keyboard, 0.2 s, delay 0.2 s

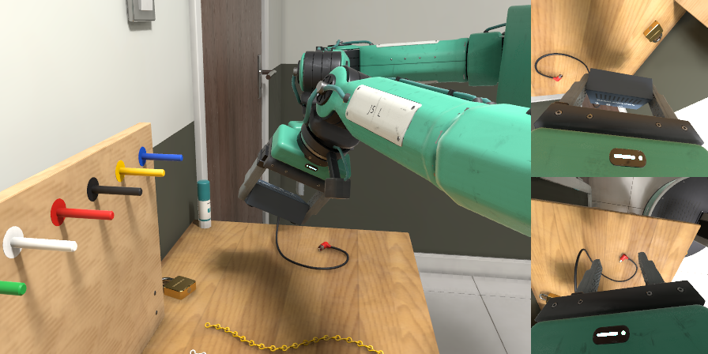R 98 300 887, 0 100 1, 99 0 15, 60. L 14 265 710, -45 79 41, -89 -44 -13, 90. Camera 406, 0 30 95, 100 0 0

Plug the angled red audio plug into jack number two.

R> d7 f19 s11 q15 L> x10
